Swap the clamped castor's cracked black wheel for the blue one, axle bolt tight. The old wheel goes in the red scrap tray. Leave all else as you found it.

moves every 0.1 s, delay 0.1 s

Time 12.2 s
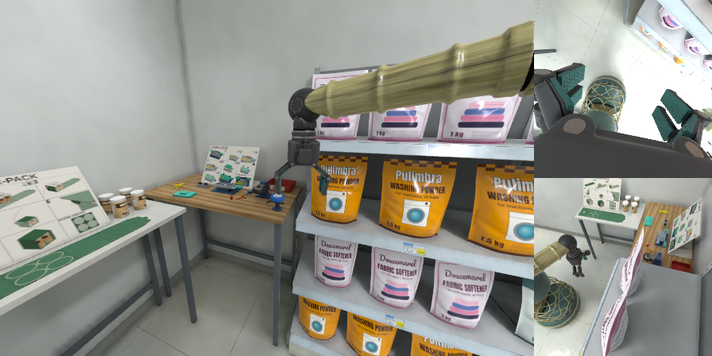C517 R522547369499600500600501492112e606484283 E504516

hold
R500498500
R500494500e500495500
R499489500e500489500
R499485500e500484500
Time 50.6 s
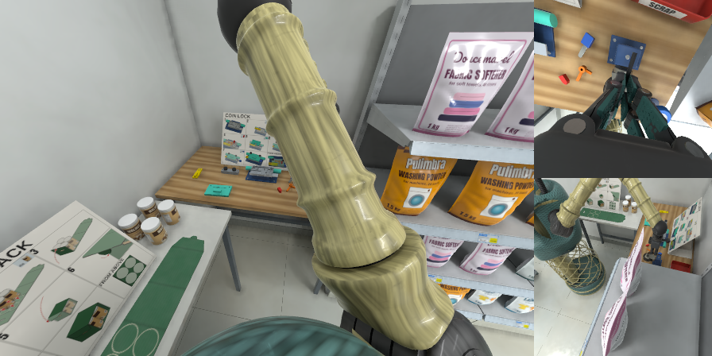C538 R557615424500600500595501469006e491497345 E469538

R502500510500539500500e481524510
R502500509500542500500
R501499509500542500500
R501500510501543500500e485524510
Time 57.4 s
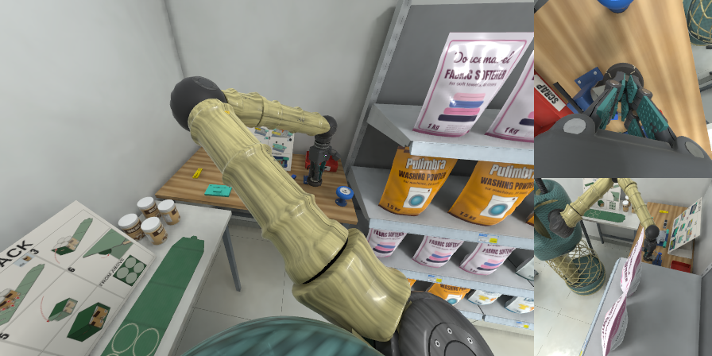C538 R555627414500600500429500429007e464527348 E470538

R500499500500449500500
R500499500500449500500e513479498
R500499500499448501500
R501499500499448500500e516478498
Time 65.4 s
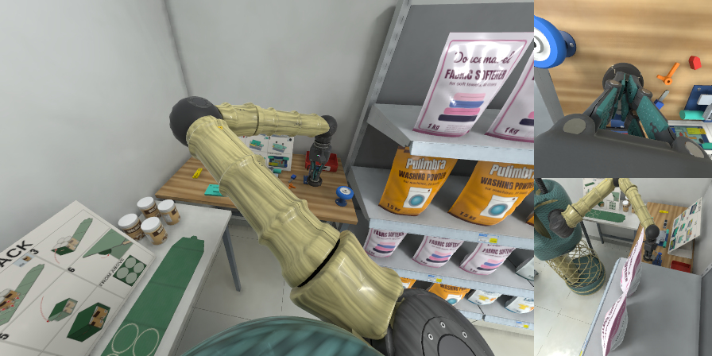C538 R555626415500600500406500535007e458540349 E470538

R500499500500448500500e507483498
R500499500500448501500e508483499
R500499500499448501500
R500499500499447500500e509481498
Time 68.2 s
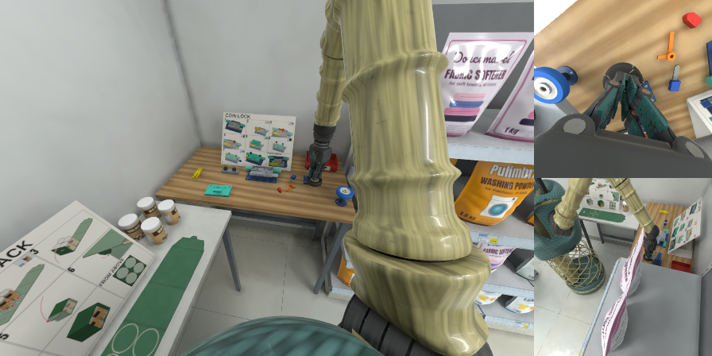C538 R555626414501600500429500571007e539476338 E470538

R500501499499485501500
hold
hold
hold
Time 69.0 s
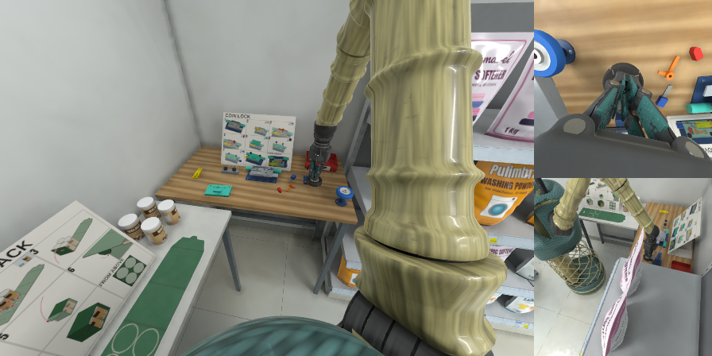C538 R555626415500600500415500553007e543476338 E470538

hold
hold
R500499500500513500500
R500499499500536500500
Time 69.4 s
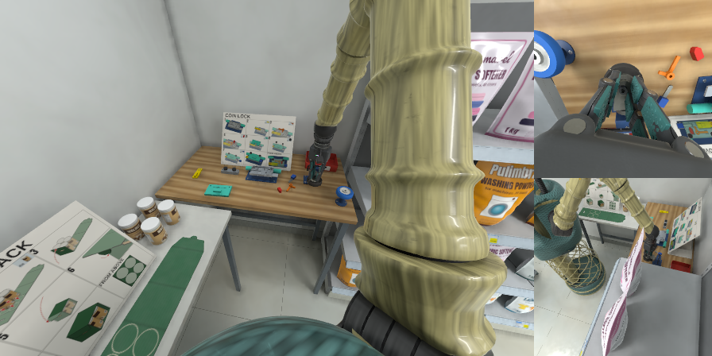C538 R555626414500600500417500556020e542476338 E470538

R499499499500552500500e458505503
R499499500500557500500
R500499500501557499500e450511504
R501500500501557499500
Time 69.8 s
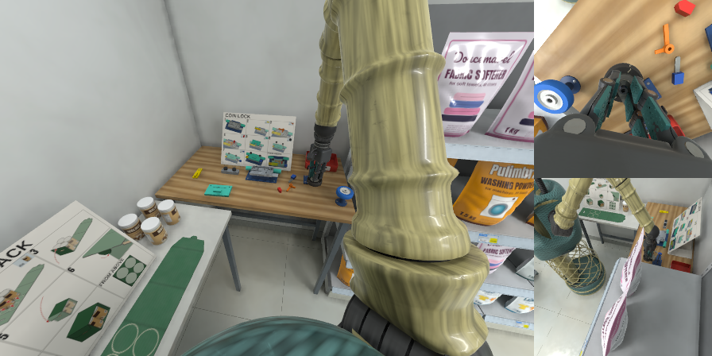C538 R555626414500600500467500594020e529478339 E470538

R499500500500557500500e451517505
R499500500500557500500
R499500500500557500500e452523505
R499500499500557500500
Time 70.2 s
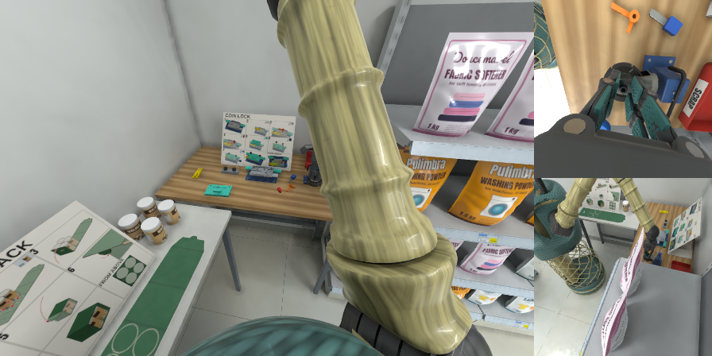C538 R555626414500600500559500581020e503488342 E470538

R499500500500557499500e457526505
R500500500500557499500e460528505
R500500500500557500500e463529505
R500500499500557500500
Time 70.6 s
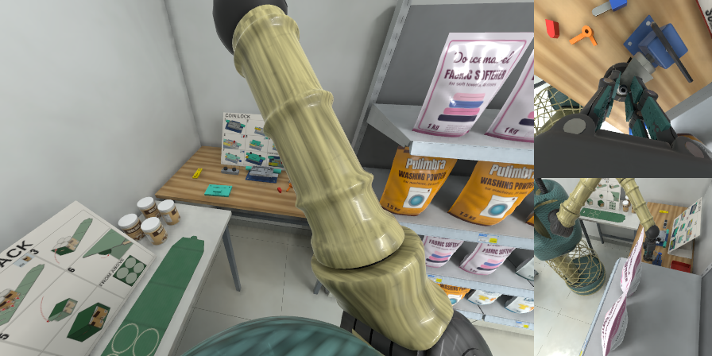C538 R555626414500600500600500509020e486499344 E470538

R500500499500557500500e470528504
R500500500500557499500
R500500500500557499500e475528504
R500500500501556500500e478527504
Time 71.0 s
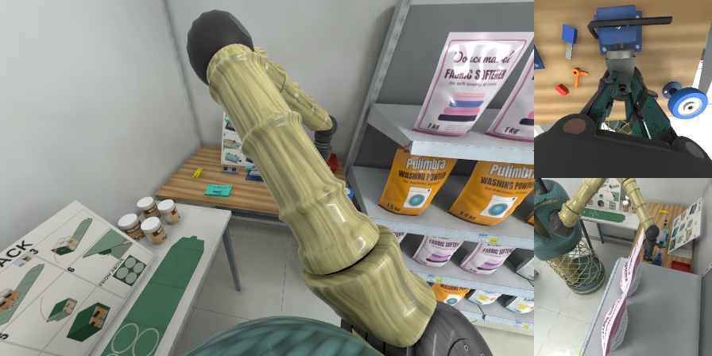C538 R555626414500600500572500431020e474511346 E470538

R500500499501555500500
R500500499500554500500e483524503
R500500500500554500500
R500501500500555500500e486523503
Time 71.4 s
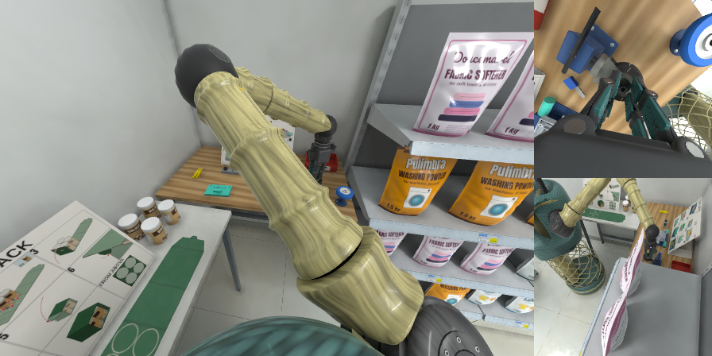C538 R555626414500600500499500400020e467521347 E470538

R500500500500554500500
R500500500500553500500e489521503
R500500500500553500500
R500500500500552499500e490520502
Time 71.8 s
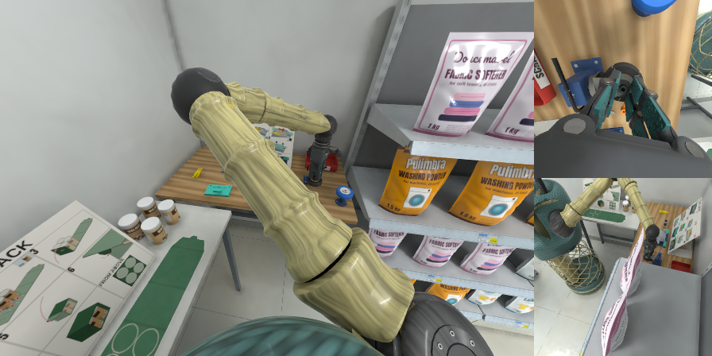C538 R555626415500600500427500431020e462530349 E470538

R500500499500552499500e490519501
R500500499501552500500e492518502
R500500500501552500500
R500500500500549500500e495515502
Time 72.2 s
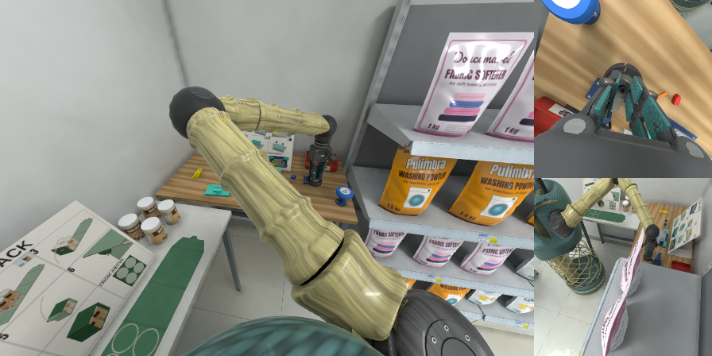C538 R555626414500600500400500502020e459538349 E470538

R500500500500544500480
R500500499500531500500e496510501
R500499499500514500500
hold
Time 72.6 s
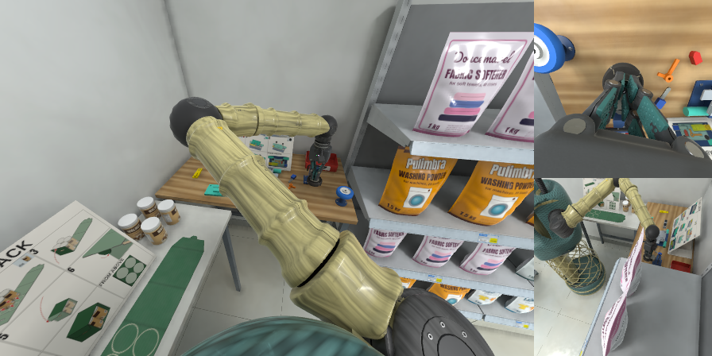C538 R555627414500600500416500554007e458542350 E470538

hold
R500499500500486500500
R500499500500465500500e503490498
R500499500500452500500
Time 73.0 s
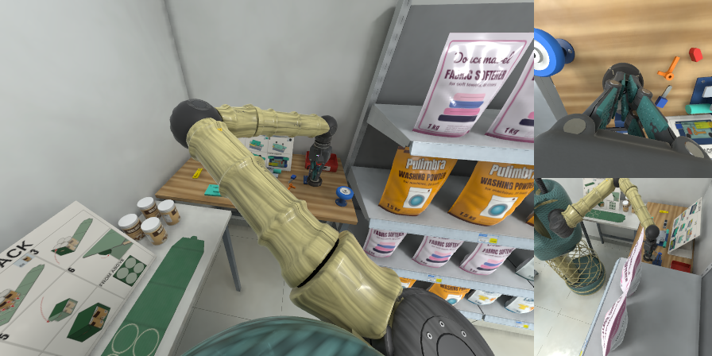C538 R555627414500600500409500541007e458540349 E470538

R500499500500448500500e505485498
R500499500500448500500
R500499500500448500500e507484498
R500499500500448500500
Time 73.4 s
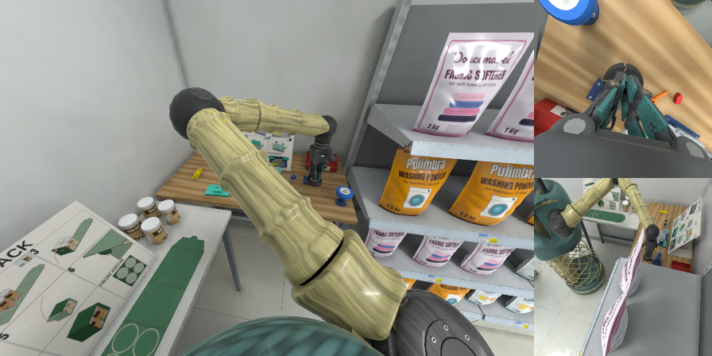C538 R555627414500600500403500476007e460534349 E470538

R500499500499447500500e509482498
R500499500499446501500e510482499
R500499500500445501500
R500499500500445500500e512478497
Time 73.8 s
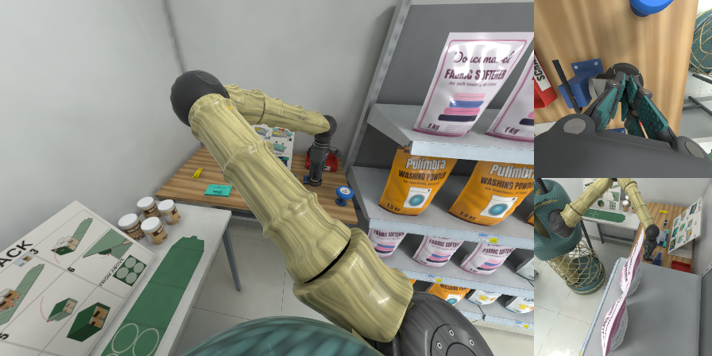C538 R555626414500600500458500409007e466524348 E470538

R500499500500446500500e512479497
R500499500499446501500e515477497
R500499500499445500500e517476497
R500499499500445500500e518475496
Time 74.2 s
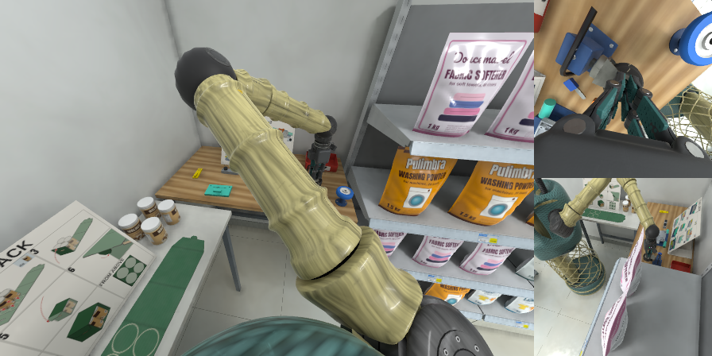C538 R555626415500600500537500407007e472515346 E470538

R500499499500445501500
R500499500499444501500e524473496
R500499499499443501500
R500499499500442500500e529472496
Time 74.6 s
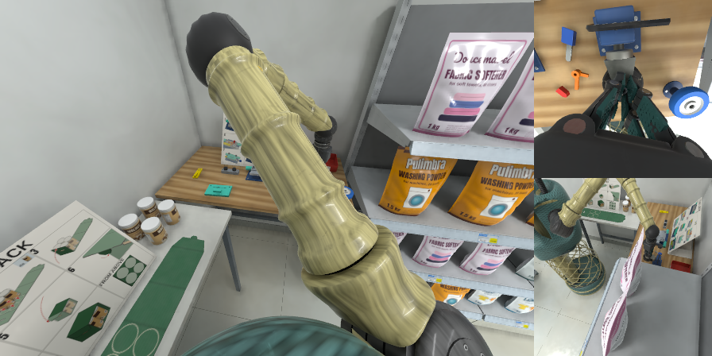C538 R555626415500600500593500464007e482503345 E469538

R500499499500443501500
R500499499499443501500e535473496
R500499499499443501500
R500499499499443501500e541474495
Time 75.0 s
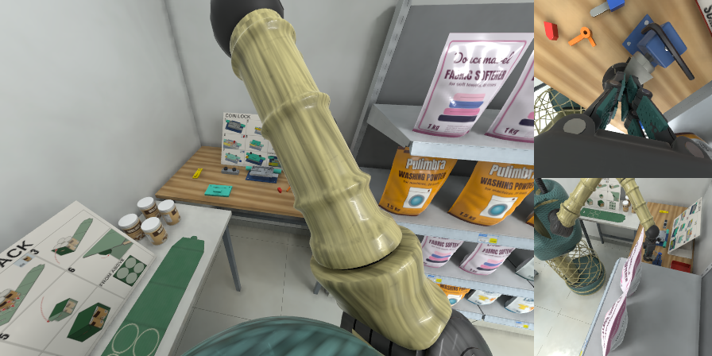C538 R555626414500600500588500547007e496492343 E469538

R500499499500443501500
R500499499500442501500e546477495
R500499499499442501500
R500499499499443501500
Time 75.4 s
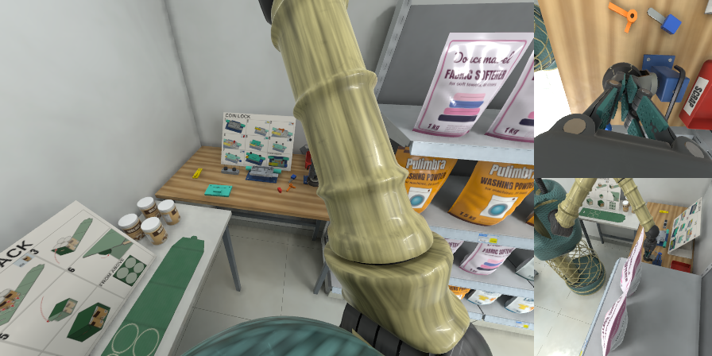C538 R555626415500600500532500595007e510484341 E470538

R500500499499443501500e550485495
R500500499499443501500
R500500499499448501500e546492496
R500500499499455501500
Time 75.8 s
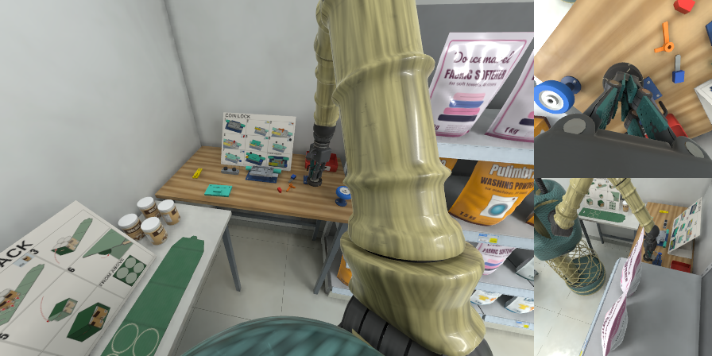C538 R555626415501600500441501581007e535477338 E470538

R500500499500469501500
R500500499500486501500
hold
hold
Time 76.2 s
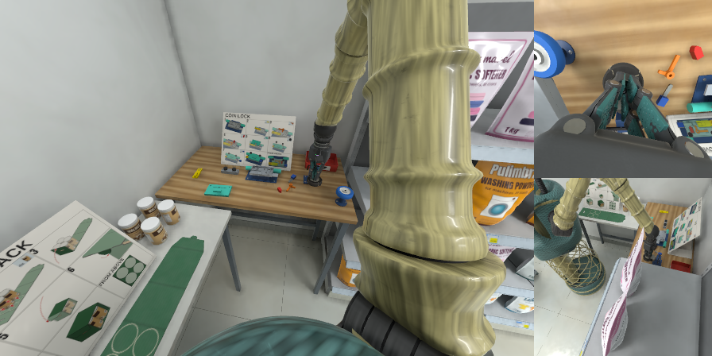C538 R554625415500600500416500554007e543476338 E470538

hold
hold
hold
R500500499500500500513
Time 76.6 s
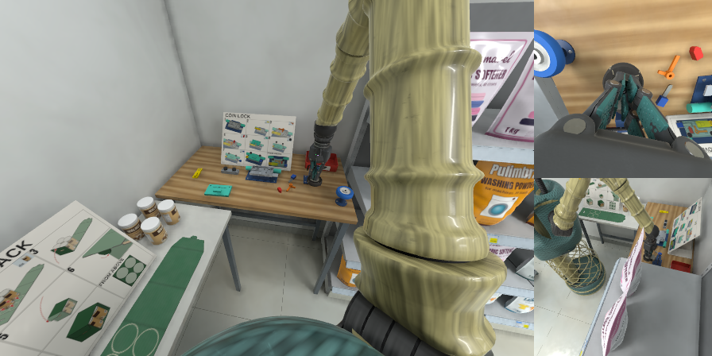C538 R555625414500600500416500554007e543476338 E470538

hold
hold
hold
R498499500500506500500
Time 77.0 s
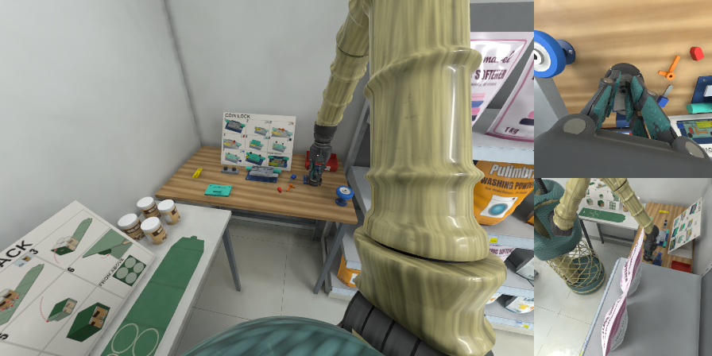C538 R555626414500600500416500554020e543476338 E470538

R499499500500526500500
R499499500500547500500
R500500500500556500500
R500499500500557500500e452510505
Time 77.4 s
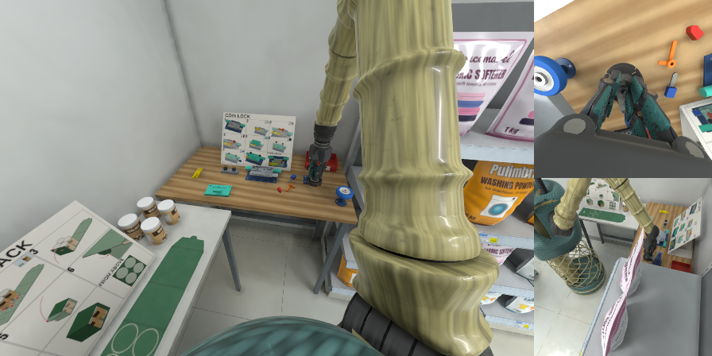C538 R554626414500600500450500586020e531478339 E470538

R501499499500557500500
R500500500500557499500e450516505
R499500500500557499500
R499500500500557499500e451521505
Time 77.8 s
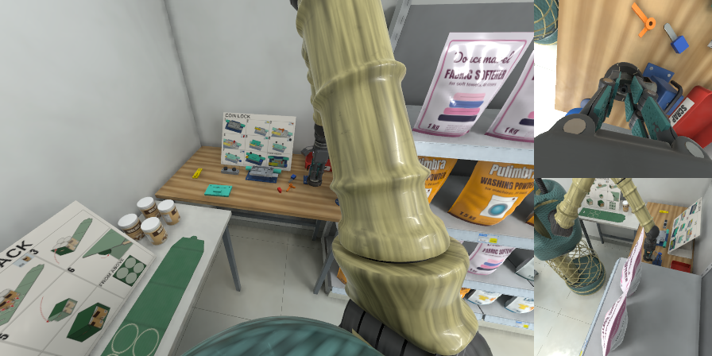C538 R555626414500600500532500595020e510484341 E470538

R500499500501557499500e453524505
R500500500501557500500e456526505
R500500499500557500500
R500500499500557500500e463528505
